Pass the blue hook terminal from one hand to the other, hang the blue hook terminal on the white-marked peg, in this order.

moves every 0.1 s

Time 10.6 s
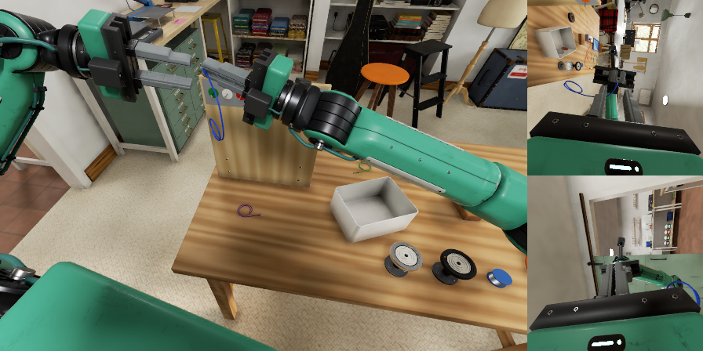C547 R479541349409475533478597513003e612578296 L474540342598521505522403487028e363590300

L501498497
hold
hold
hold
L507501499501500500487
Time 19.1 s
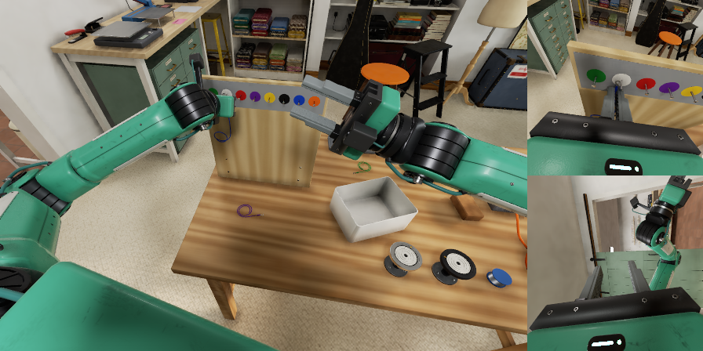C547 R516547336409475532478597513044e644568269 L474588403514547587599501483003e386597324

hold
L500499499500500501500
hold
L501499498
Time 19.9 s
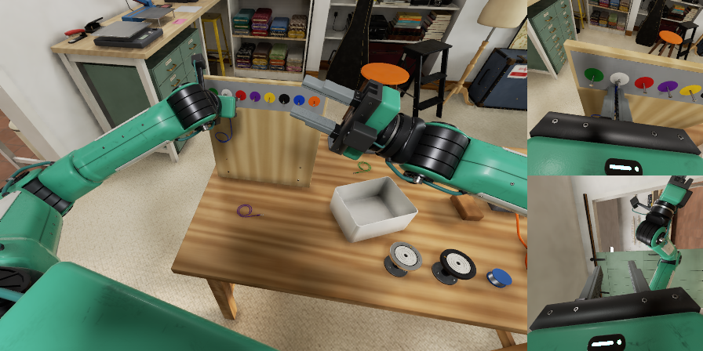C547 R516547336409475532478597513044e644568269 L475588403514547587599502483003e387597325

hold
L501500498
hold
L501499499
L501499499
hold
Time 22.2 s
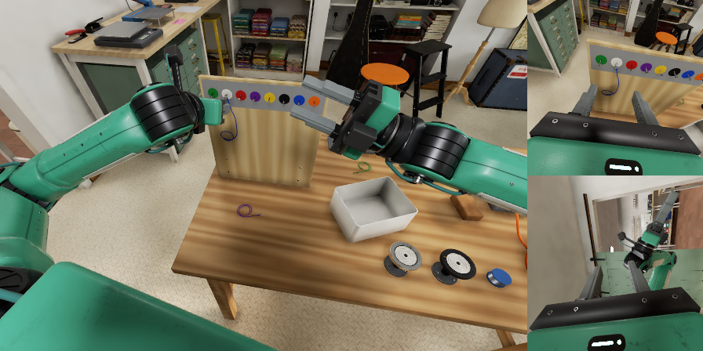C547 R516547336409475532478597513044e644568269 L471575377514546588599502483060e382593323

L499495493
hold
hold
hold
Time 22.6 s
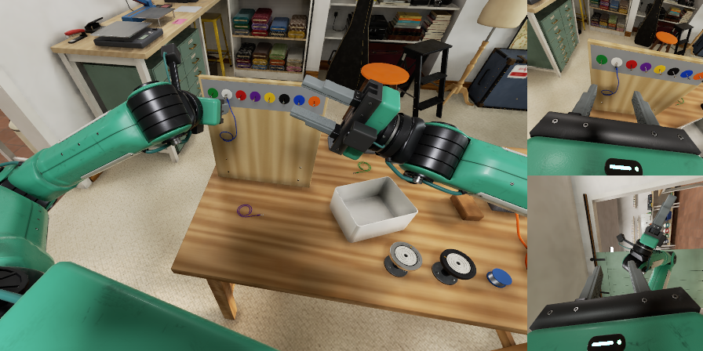C547 R516547336409475532478597513044e644568269 L471575377514547587599502483060e382592323

hold
hold
hold
hold
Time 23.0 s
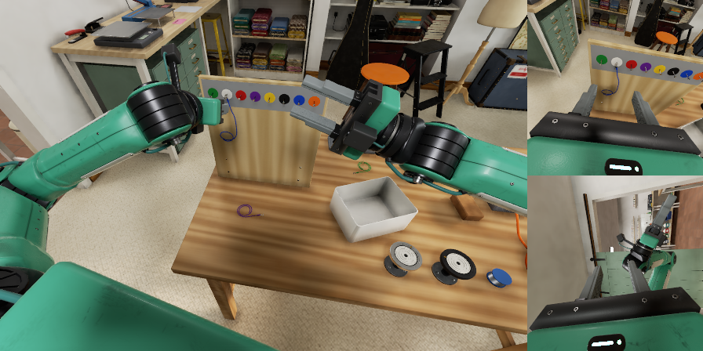C547 R516547336409475532478597513044e644568269 L471575377514547587599502483060e382592323

hold
hold
hold
hold
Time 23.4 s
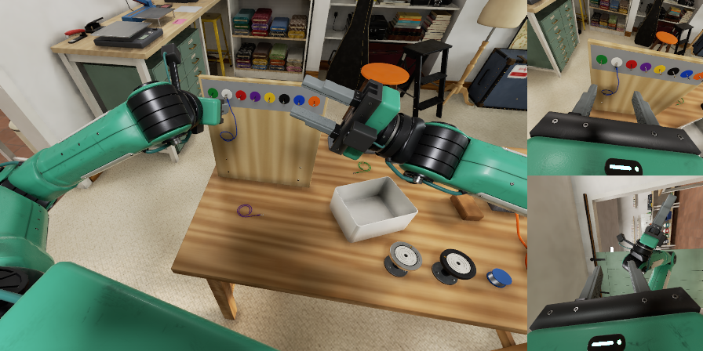C547 R516547336409475532478597513044e644568269 L471575377514547587599502483060e382592323

done
